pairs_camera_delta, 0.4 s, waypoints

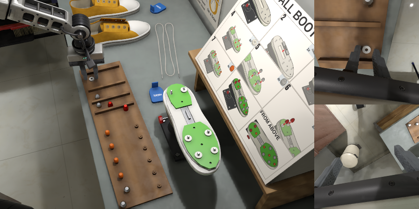R -147 245 464, 0 61 79, 9 -79 61, 110. L -228 -100 1145, 0 61 79, -99 11 -9, 26. Base. Camera 873, 0 -61 -79

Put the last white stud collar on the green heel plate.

R: position x=+0 y=+0 z=+0 | L: position x=+0 y=+6 z=+6 | base forward=+0 left=+0 turn_left=+0.0
